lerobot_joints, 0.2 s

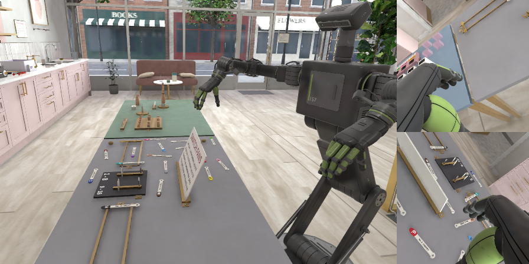R joints 90 89 -82 119 81 -62 21, 429 -373 263, 1 0 -100, 98 20 1, 96, tips 15 -12 123, 21 106 124, 4 105 125, -13 106 122, -28 104 102. L joints 97 88 -89 119 81 -62 22, 428 368 262, 0 0 -100, -98 19 0, 96, tips 15 12 123, 21 -106 124, 4 -106 125, -13 -107 122, -28 -104 102. Torso joints 458. Base. Camera 1027 766 561, -41 -85 -32, -90 43 2
{"right_j1.pos": 90.4, "right_j2.pos": 88.8, "right_j3.pos": -82.1, "right_j4.pos": 118.7, "right_j5.pos": 81.0, "right_j6.pos": -62.0, "right_j7.pos": 21.3, "right_grip.pos": 100, "right_thumb_x.pos": 15.0, "right_thumb_y.pos": -12.0, "right_thumb_z.pos": 123.1, "right_index_x.pos": 21.0, "right_index_y.pos": 105.6, "right_index_z.pos": 124.2, "right_middle_x.pos": 4.0, "right_middle_y.pos": 105.2, "right_middle_z.pos": 125.4, "right_ring_x.pos": -12.5, "right_ring_y.pos": 106.4, "right_ring_z.pos": 121.7, "right_little_x.pos": -28.1, "right_little_y.pos": 104.3, "right_little_z.pos": 102.3, "left_j1.pos": 96.9, "left_j2.pos": 88.4, "left_j3.pos": -88.8, "left_j4.pos": 119.0, "left_j5.pos": 80.7, "left_j6.pos": -62.1, "left_j7.pos": 22.5, "left_grip.pos": 100, "left_thumb_x.pos": 15.0, "left_thumb_y.pos": 12.0, "left_thumb_z.pos": 123.1, "left_index_x.pos": 21.1, "left_index_y.pos": -105.7, "left_index_z.pos": 124.2, "left_middle_x.pos": 4.0, "left_middle_y.pos": -106.2, "left_middle_z.pos": 125.3, "left_ring_x.pos": -12.5, "left_ring_y.pos": -106.9, "left_ring_z.pos": 121.5, "left_little_x.pos": -28.1, "left_little_y.pos": -104.4, "left_little_z.pos": 102.2, "t1.pos": 457.7, "forward.pos": 0.0, "left.pos": 0.0, "turn_left.pos": 0.0}

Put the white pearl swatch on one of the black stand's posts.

{"right_j1.pos": 90.4, "right_j2.pos": 88.7, "right_j3.pos": -82.1, "right_j4.pos": 118.7, "right_j5.pos": 80.9, "right_j6.pos": -62.0, "right_j7.pos": 21.2, "right_grip.pos": 82, "right_thumb_x.pos": 14.9, "right_thumb_y.pos": -12.0, "right_thumb_z.pos": 123.1, "right_index_x.pos": 16.3, "right_index_y.pos": 105.7, "right_index_z.pos": 124.2, "right_middle_x.pos": 4.5, "right_middle_y.pos": 54.3, "right_middle_z.pos": 101.5, "right_ring_x.pos": -11.5, "right_ring_y.pos": 58.9, "right_ring_z.pos": 107.8, "right_little_x.pos": -24.6, "right_little_y.pos": 70.6, "right_little_z.pos": 105.9, "left_j1.pos": 96.9, "left_j2.pos": 88.4, "left_j3.pos": -88.9, "left_j4.pos": 119.0, "left_j5.pos": 80.7, "left_j6.pos": -62.1, "left_j7.pos": 22.5, "left_grip.pos": 100, "left_thumb_x.pos": 15.0, "left_thumb_y.pos": 12.0, "left_thumb_z.pos": 123.1, "left_index_x.pos": 21.1, "left_index_y.pos": -105.6, "left_index_z.pos": 124.2, "left_middle_x.pos": 4.0, "left_middle_y.pos": -106.2, "left_middle_z.pos": 125.3, "left_ring_x.pos": -12.5, "left_ring_y.pos": -106.9, "left_ring_z.pos": 121.5, "left_little_x.pos": -28.1, "left_little_y.pos": -104.4, "left_little_z.pos": 102.2, "t1.pos": 457.7, "forward.pos": 0.0, "left.pos": 0.0, "turn_left.pos": 0.0}
